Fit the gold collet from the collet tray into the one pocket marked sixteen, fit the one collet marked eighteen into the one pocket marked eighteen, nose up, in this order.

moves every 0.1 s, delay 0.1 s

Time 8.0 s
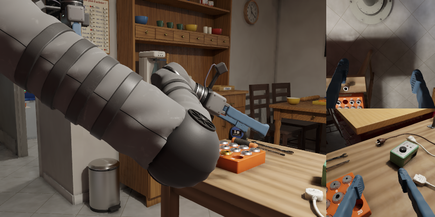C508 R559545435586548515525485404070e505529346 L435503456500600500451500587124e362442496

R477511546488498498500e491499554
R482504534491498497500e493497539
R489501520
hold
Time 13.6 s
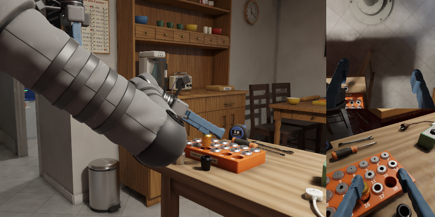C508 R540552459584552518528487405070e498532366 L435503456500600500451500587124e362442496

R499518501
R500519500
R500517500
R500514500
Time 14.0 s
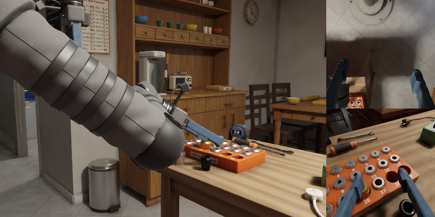C508 R540558459584551518528487405070e497533365 L435503456500600500451500587124e362442496

R500511500
R500508500500500501500
R500504500496500505500
R501501500491501511500
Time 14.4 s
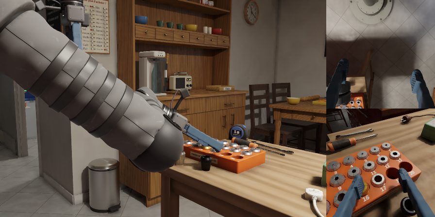C508 R540561459583553517528487405070e497534365 L435503456500600500451500587124e362442496

R501500501487501515500
R501500501486501516500
R500501501490501511500
hold
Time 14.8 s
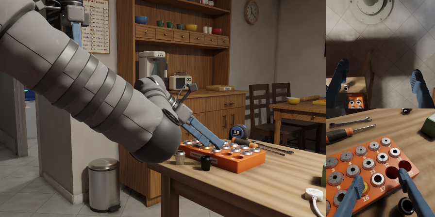C508 R540560459573567508530479407070e496531372 L435503456500600500451500587124e362442496

hold
hold
hold
R500499500497500504500
R501495500496501507500
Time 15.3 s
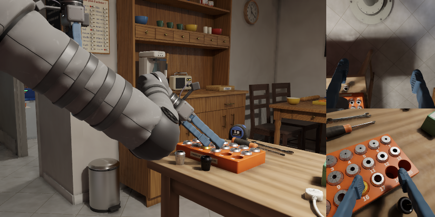C508 R540560459572569507530478407070e496531373 L435503456500600500451500587124e362442496

R501489500495501509500
R499483500497500508500
R493478500500497508500
R484476499503494508500
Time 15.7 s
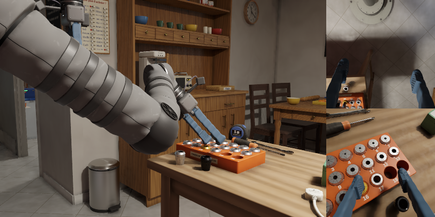C508 R540556459565576504532477408070e495529376 L435503456500600500451500587124e362442496

R471479497505490510500
R459485495506488512500
R450494495507486513500e496515482
R448502495507487513500
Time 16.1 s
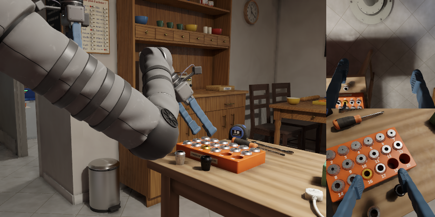C508 R528550458554583517546489412070e495533372 L435503456500600500451500587124e362442496

R458509495506489511500
R470512497505491509500
R484510498
hold
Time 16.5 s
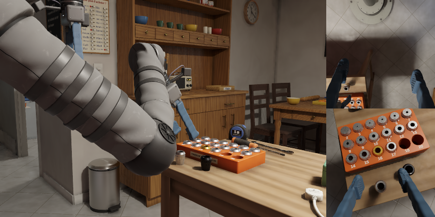C508 R516553457542586528557499418070e494537365 L435503456500600500451500587124e362442496

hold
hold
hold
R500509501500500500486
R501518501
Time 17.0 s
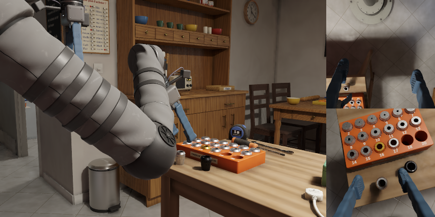C508 R516553457541586529557500418070e494537365 L435503456500600500451500587124e362442496

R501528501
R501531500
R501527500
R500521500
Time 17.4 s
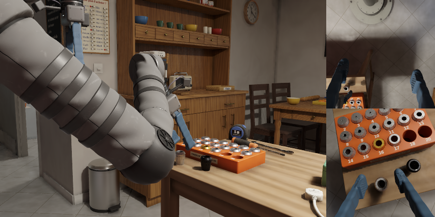C508 R516562457541587529557500418056e493539362 L435503456500600500451500587124e362442496

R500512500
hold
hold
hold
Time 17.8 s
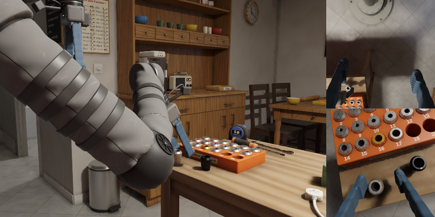C508 R516566457541586529557500418056e493540360 L435503456500600500451500587124e362442496

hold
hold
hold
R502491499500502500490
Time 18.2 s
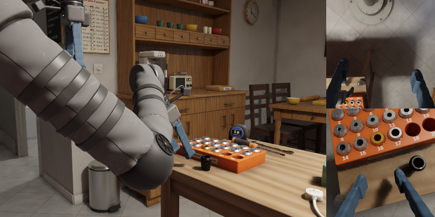C508 R516566457541586529557500418056e493540361 L435503456500600500451500587124e362442496

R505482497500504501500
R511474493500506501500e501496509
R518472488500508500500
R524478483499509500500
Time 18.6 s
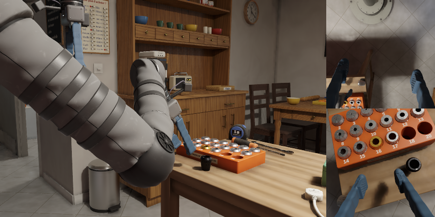C508 R518560456542587527554501416047e493539362 L435503456500600500451500587124e362442496

R529486480499509500500
R532498478499509500500
R531508478500509500500
R527519481500509500500
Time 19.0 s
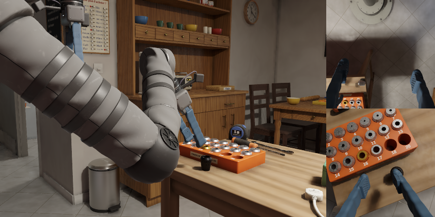C508 R528556449544587522544500410046e496537359 L435503456500600500451500587124e362442496

R521526485500509499500
R513526491500507499500
R507520496500505499500
R502512498
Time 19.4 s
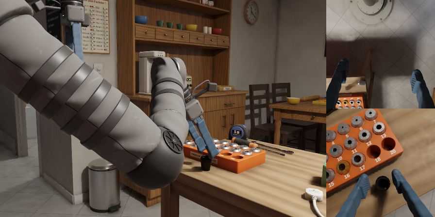C508 R534564445547587518536500407046e496538355 L435503456500600500451500587124e362442496

hold
hold
R500500500
hold
